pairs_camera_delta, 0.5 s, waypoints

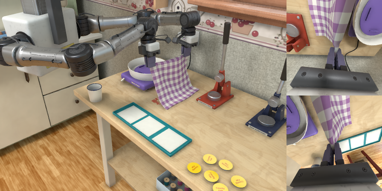R 33 -145 1106, 10 90 42, 58 29 -76, 8. L 217 -215 1219, -2 83 55, -58 -46 67, 5. Base. Camera 1425, -1 -85 -53

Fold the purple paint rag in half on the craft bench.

R: position x=-20 y=-32 z=-70 rotation rx=-4.7 ry=-3.2 rz=-5.4 grip=-8 | L: position x=-36 y=-42 z=-54 rotation rx=-0.8 ry=-4.8 rz=-3.7 grip=-5 | base forward=+0 left=+0 turn_left=+0.0
